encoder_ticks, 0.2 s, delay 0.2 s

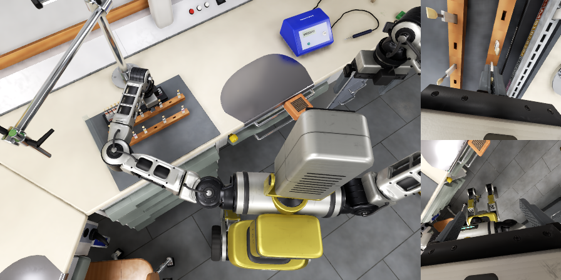R joints 169 28 -123 80 -27 115 -135, 295 -172 427, 0 0 -100, 0 -100 0, 110. L joints 107 74 -105 84 -86 92 -47, 434 476 55, 0 0 -100, 83 56 0, 4. Torso joints 353. Base. Camera -135 212 1033, 40 1 -92, 3 -100 0
3974,2363,643,2956,1743,3360,518,110,3262,2892,852,3006,1073,3089,1518,4,353,0,0,2048

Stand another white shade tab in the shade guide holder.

3974,2362,643,2955,1743,3360,518,110,3325,2868,903,2912,1069,3208,1452,0,353,0,0,2048
